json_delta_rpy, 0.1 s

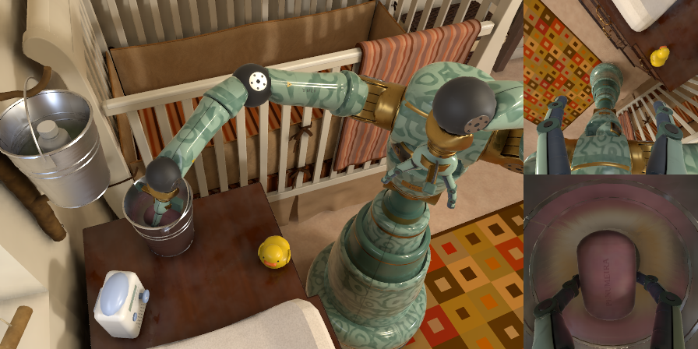R 442 -498 84, 2 -19 -98, -100 -9 0, 49, tips 0 -33 96, 0 27 97. L 353 -39 364, 0 0 -100, -1 -100 0, 83, tips 0 50 96, 0 -49 97. Camera 778 -89 868, -55 -27 -79, -45 89 0

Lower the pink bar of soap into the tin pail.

{"right": {"grip": 0.44, "thumb": {"thumb_x": 0.0, "thumb_y": -6.5, "thumb_z": 0.0}, "index": {"index_x": 0.0, "index_y": 10.0, "index_z": 2.0}}}
